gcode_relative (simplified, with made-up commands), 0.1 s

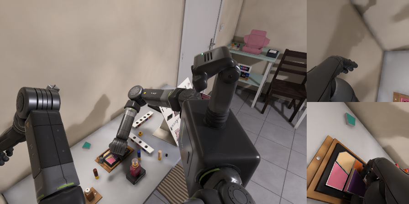R 377 -261 868, -21 -15 -96, 59 -81 0, 22, tips 16 21 106, 17 72 107, 6 45 63, -10 43 56, -22 42 51. L 559 71 1297, 0 0 -100, -100 0 0, 96, tips 15 12 123, 21 -106 124, 4 -106 125, -13 -107 122, -28 -104 102. Base. Camera 210 424 1732, -4 -81 -58, -100 4 1

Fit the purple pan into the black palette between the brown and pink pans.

T1 G91 G1 X0.0 Y0.0 Z0.0 A0.0 B0.0 C0.0 S7.2
T1 M100 (thumb) 0.2 -1.9 1.0
T1 M100 (index) 0.1 1.6 0.9
